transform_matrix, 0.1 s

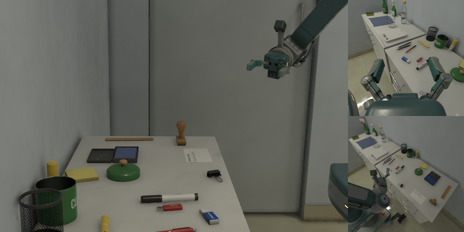R 326 -51 294, 56 82 -15, 83 -55 10, 70. Base. Camera 605 1124 482, -5 -97 -25, -100 5 1
matrix: 0.006 0.831 0.557 0.326 0.182 -0.548 0.816 -0.051 0.983 0.097 -0.154 0.294; gripper: 0.070
base: 0.000 0.000 0.000

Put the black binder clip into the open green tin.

matrix: 0.006 0.831 0.557 0.326 0.181 -0.548 0.816 -0.049 0.983 0.096 -0.154 0.294
base: 0.008 0.044 -0.012
